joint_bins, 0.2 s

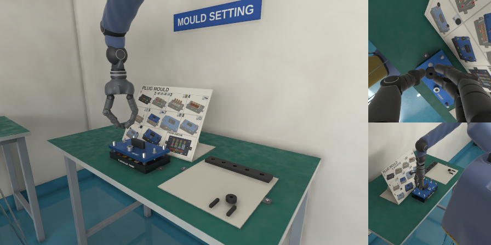R joints 103 22 -112 120 -69 2 -152, 601 -17 917, 0 0 -100, 93 -38 0, 18, tips 0 -20 176, 15 20 178, -15 20 178. Torso joints 715. Base. Camera 378 -854 1136, 51 82 -26, 85 -53 -1

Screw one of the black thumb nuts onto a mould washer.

127 128 128 128 128 127 128 4 128 128 128 128 128 128 128 128 128 128 128 128 128
